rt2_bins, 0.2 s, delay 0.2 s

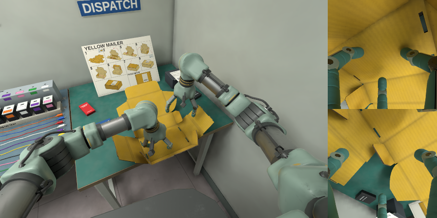R 598 -270 921, 14 2 -99, 83 55 13, 121, tips 0 -70 147, 58 34 148, -59 34 148. L 498 -137 828, 13 -24 -96, -9 96 -26, 71, tips 0 43 146, 38 -22 147, -38 -22 147. Base. Head -18 44. Camera 102 -26 1431, 69 -22 -69, -31 -95 0

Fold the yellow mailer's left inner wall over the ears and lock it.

0 129 128 116 128 128 128 29 128 128 128 128 128 128 128 128 128 128 128 128 128 128 128 117 128 129 128 128 128 128 128 128 128 128 128 128 128 128
